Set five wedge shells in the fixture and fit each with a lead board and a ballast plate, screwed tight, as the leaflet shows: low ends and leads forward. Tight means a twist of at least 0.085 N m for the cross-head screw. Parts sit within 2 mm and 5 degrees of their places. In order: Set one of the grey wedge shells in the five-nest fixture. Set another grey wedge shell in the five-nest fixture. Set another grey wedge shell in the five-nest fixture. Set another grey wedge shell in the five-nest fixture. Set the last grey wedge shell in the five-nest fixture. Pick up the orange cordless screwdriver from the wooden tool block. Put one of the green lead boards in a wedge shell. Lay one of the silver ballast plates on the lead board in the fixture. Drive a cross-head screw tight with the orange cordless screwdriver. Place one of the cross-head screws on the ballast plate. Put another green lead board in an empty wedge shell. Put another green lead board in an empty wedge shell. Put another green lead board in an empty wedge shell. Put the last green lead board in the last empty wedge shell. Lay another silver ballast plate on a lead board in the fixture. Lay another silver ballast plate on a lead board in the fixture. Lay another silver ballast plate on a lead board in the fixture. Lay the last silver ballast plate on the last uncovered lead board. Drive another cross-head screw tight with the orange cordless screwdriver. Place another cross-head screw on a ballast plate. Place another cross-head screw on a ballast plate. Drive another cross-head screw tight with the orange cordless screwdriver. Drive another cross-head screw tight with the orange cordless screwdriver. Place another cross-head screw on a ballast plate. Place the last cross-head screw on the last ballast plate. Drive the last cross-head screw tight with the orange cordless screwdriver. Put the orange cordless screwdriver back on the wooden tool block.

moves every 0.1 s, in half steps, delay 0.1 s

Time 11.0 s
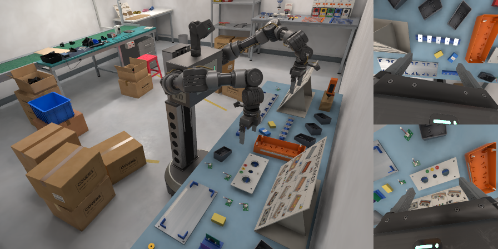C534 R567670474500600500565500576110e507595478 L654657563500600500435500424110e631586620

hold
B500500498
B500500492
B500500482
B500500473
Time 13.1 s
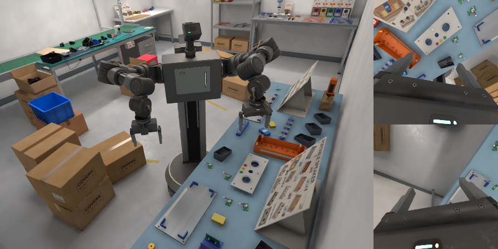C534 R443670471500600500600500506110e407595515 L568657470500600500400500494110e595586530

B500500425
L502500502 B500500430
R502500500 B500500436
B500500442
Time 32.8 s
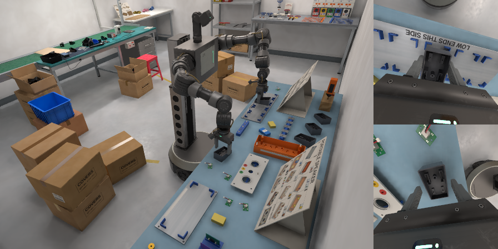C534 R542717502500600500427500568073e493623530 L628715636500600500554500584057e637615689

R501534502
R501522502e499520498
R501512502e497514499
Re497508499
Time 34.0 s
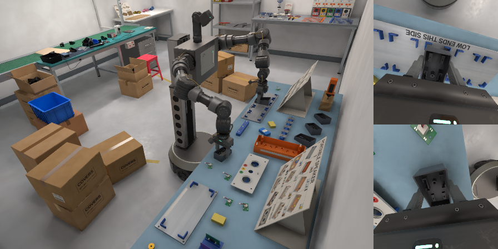C534 R542723502500600500427500568057e493629530 L628715636500600500554500584057e637615689

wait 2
L500510500500502500500
L500518500
L500524500499502498500
L500520500
L498518501
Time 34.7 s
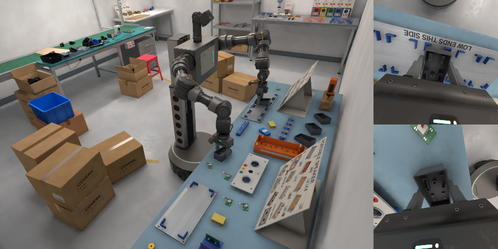C534 R542723502500600500427500568057e493629530 L628718636500600500555500583057e637617688

L498514501
L500510500
hold
L500502500
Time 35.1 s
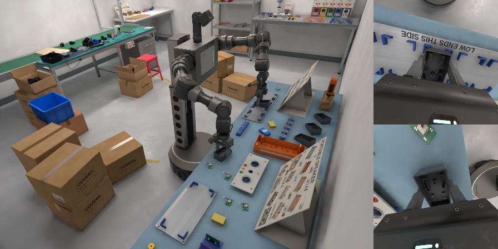C534 R542723503500600500427500568057e493629530 L628721636500600500555500583057e637619688

hold
hold
L501500502500500500515
L501500502500500500513
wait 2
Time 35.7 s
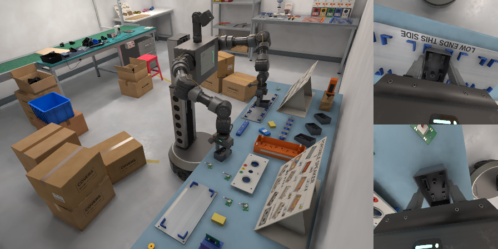C534 R542723502500600500427500568057e493629530 L628721636500600500555500583062e637619688

hold
hold
R500488500 L500490500
R500466500 L500470500
R501438502 L500442500
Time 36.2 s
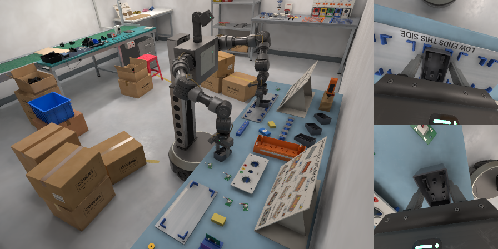C534 R542723502500600500427500568057e493628530 L628721636500600500555500583070e637619688

R499410503 L499416503
R510406517501492502500 L506412524e497430534
R530418544501480502500 L516428556e511440561
R551450571501468502500e526456510 L525458585501500502500e525462581
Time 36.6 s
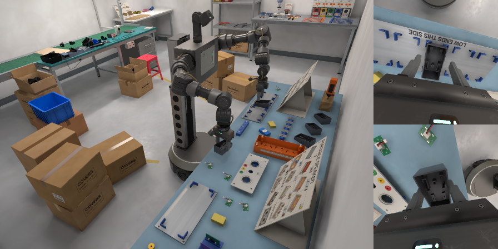C534 R542708503501600500426501567057e491622531 L628707637501600499555500583070e636609691

R566474589500460500500e537462510 L530482598e530478592
R570492598500458500500e548474509 L528496588e525490581
R568500599500458500500 L519500568
R566502595500456500500 L511500541
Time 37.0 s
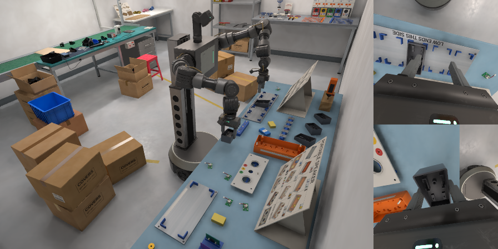C534 R554702519500600499412500548057e497615532 L634702654500600499555500583070e641603708

R568502595502456499500
R569500596503456501500 L502500505
R570500598503458501500e579486524
R570500598500456500500e581484530
